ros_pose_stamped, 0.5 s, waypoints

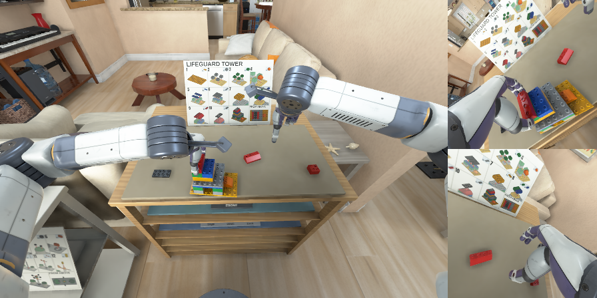R 575 -177 165, 0 0 -100, 94 -34 0, 70, tips 15 4 125, 23 90 125, 6 89 125, -10 41 66, -21 39 59. L 469 79 125, 3 0 -100, -100 8 -3, 58, tips 15 -11 124, 24 -83 125, 6 -83 125, -10 -43 57, -22 -42 51. Base. Head 0 45. Camera 130 0 520, 71 0 -71, 0 -100 0
right_pose: {position: {x: 0.5748, y: -0.1771, z: 0.1648}, orientation: {x: 0.819, y: 0.574, z: 0.001, w: 0.001}}
right_gripper: {position: 0.0701}
right_thumb: {thumb_x: 0.0150, thumb_y: 0.0043, thumb_z: 0.1248}
right_index: {index_x: 0.0235, index_y: 0.0895, index_z: 0.1254}
right_middle: {middle_x: 0.0064, middle_y: 0.0893, middle_z: 0.1251}
right_ring: {ring_x: -0.0101, ring_y: 0.0407, ring_z: 0.0655}
right_little: {little_x: -0.0213, little_y: 0.0394, little_z: 0.0592}
left_pose: {position: {x: 0.4689, y: 0.0794, z: 0.1253}, orientation: {x: -0.676, y: 0.736, z: -0.007, w: 0.011}}
left_gripper: {position: 0.0578}
left_thumb: {thumb_x: 0.0150, thumb_y: -0.0105, thumb_z: 0.1243}
left_index: {index_x: 0.0238, index_y: -0.0833, index_z: 0.1253}
left_middle: {middle_x: 0.0061, middle_y: -0.0833, middle_z: 0.1247}
left_ring: {ring_x: -0.0098, ring_y: -0.0431, ring_z: 0.0565}
left_little: {little_x: -0.0220, little_y: -0.0418, little_z: 0.0513}
base: {forward: 0.0000, left: 0.0000, turn_left: 0.000}
head: {pan: 0.001, tilt: 0.785}

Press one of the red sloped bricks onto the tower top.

right_pose: {position: {x: 0.5757, y: -0.1768, z: 0.1649}, orientation: {x: 0.819, y: 0.574, z: 0.000, w: 0.001}}
right_gripper: {position: 0.0698}
right_thumb: {thumb_x: 0.0153, thumb_y: 0.0049, thumb_z: 0.1248}
right_index: {index_x: 0.0235, index_y: 0.0894, index_z: 0.1254}
right_middle: {middle_x: 0.0064, middle_y: 0.0891, middle_z: 0.1251}
right_ring: {ring_x: -0.0103, ring_y: 0.0408, ring_z: 0.0651}
right_little: {little_x: -0.0216, little_y: 0.0393, little_z: 0.0586}
left_pose: {position: {x: 0.4689, y: 0.0796, z: 0.1316}, orientation: {x: -0.676, y: 0.737, z: -0.003, w: 0.009}}
left_gripper: {position: 0.0721}
left_thumb: {thumb_x: 0.0151, thumb_y: -0.0039, thumb_z: 0.1244}
left_index: {index_x: 0.0239, index_y: -0.0902, index_z: 0.1253}
left_middle: {middle_x: 0.0061, middle_y: -0.0901, middle_z: 0.1249}
left_ring: {ring_x: -0.0099, ring_y: -0.0411, ring_z: 0.0615}
left_little: {little_x: -0.0212, little_y: -0.0399, little_z: 0.0547}
base: {forward: 0.0001, left: 0.0000, turn_left: 0.000}
